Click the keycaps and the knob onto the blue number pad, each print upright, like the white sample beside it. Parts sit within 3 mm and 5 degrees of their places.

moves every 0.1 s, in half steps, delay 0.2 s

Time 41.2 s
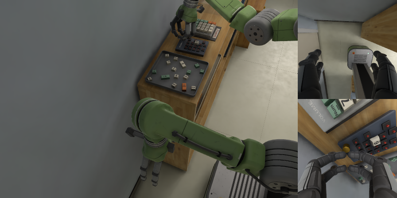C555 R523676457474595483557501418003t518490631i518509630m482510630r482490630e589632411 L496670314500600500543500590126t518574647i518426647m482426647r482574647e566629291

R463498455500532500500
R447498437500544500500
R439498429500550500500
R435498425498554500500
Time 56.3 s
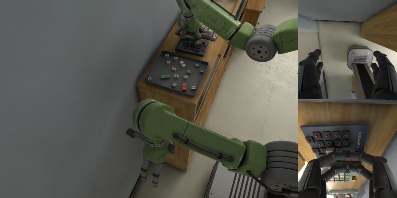C555 R535678459510595528408498540000t518493626i518508626m482510631r482491630e588639399 L496670313500600500543500590126t518574647i518426647m482426647r482574647e566629291

R504500498502500496500t500501501i500496500m500492495r500508495
R502488498
R502484498t500501501m500496498r500504498
R504482498t500497503i500504503m500504502r500496502
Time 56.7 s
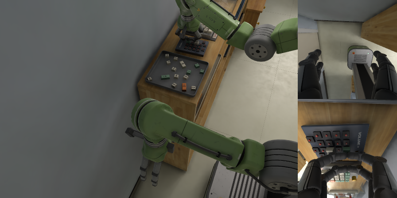C555 R534678459512595527408500540000t518493627i518506627m482506628r482494628e588639399 L495671314500600500543500590126t518574647i518426647m482426647r482574647e566629291

R504490496
Rt500498502r500497502
hold
hold
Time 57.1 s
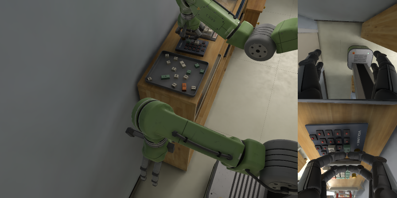C555 R535675458512595528408500540003t518490630i518509630m482509630r482491630e588638399 L496670314500600500543500590126t518574647i518426647m482426647r482574647e566629291

hold
R494498490500498500500t500497500i500503500m500503500r500497500
R486498476500496500500t500494500i500506500m500506500r500494500
R473498461500492500500r500494500
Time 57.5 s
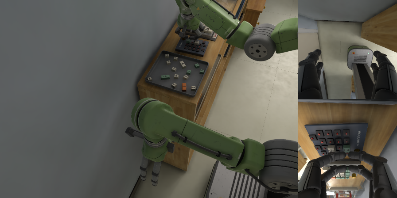C555 R535676458512595528408500540004t518490631i518510630m482510630r482490631e588638399 L496670314500600500543500590126t518574647i518426647m482426647r482574647e566629291

R463498447500490500500
R455498439500488500500
R455500437500488500500
R457510441500490500500
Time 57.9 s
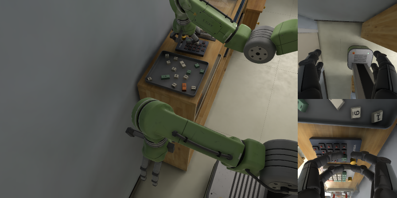C555 R528675450511595529406500534015t518484631i518515630m482515630r482484631e586638396 L496670314500600500543500590126t518574647i518426647m482426647r482574647e566629291

R463520447500490502500
R475520462500492502500
R486514478
R494506490
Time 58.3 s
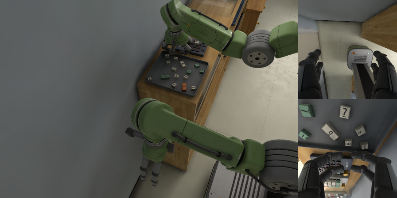C555 R519678438509595530404500527016t518484631i518516630m482516630r482484631e583638392 L496671314500600500543500590126t518574647i518426647m482426647r482574647e566629291

hold
hold
hold
hold
hold
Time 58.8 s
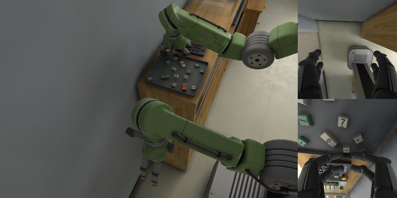C555 R517680436508595530403500526016t518484631i518516630m482516630r482484631e582639391 L496670314500600500543500590126t518574647i518426647m482426647r482574647e566629291

hold
R504508498
R504518496498500500500
R504516498
R502508500
hold
